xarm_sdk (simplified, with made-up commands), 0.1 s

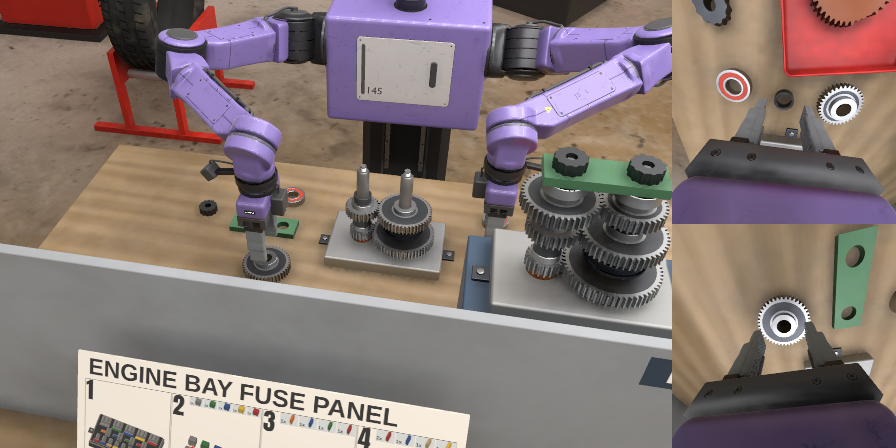R 564 -195 865, 0 0 -100, -100 2 0, 56. L 453 201 855, 0 0 -100, 100 -2 0, 48. Base. Camera 1388 95 1662, -74 -14 -66, -18 98 -1
right.set_servo_cartesian([564.4, -195.1, 864.8, -180.0, -0.1, -91.3])
right.set_gripper_position(511)
left.set_servo_cartesian([453.1, 201.5, 854.9, 180.0, 0.2, 88.6])
left.set_gripper_position(438)
base.move(0.0, 0.0, 0.0)

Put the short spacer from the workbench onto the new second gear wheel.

right.set_servo_cartesian([564.5, -194.9, 864.9, -180.0, -0.1, -91.3])
left.set_servo_cartesian([453.4, 201.5, 827.9, 179.9, 0.1, 88.6])
